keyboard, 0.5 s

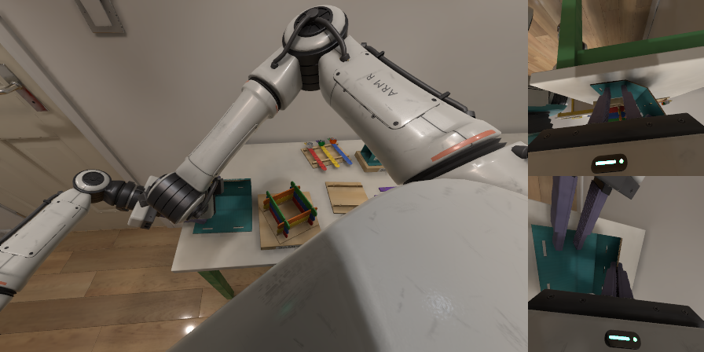R -143 396 339, -5 69 72, -3 -72 69, 2. L -184 468 265, 80 60 6, -7 0 100, 26. Base. Head -35 48. Camera 487, 0 74 67, 100 0 0

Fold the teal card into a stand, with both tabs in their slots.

R> d2 f5 s30 i8 j1 x2
